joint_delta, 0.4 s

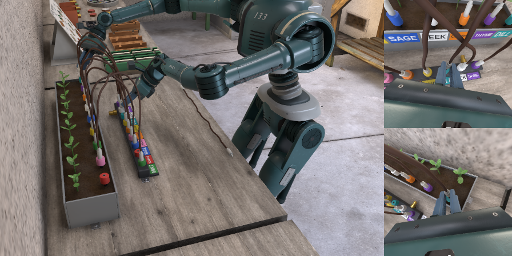R joints 88 49 -100 57 126 -43 -45, 680 -346 156, 57 43 -71, 60 -80 0, 11. L joints 76 5 -96 84 33 -64 75, 554 -102 92, 66 -23 -71, -34 -94 -1, 10. Torso joints 419. Base. Camera 729 1196 744, -27 -82 -51, -95 31 0

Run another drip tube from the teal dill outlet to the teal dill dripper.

R498501482503519515487490 L487499493493485509506490 B500500500
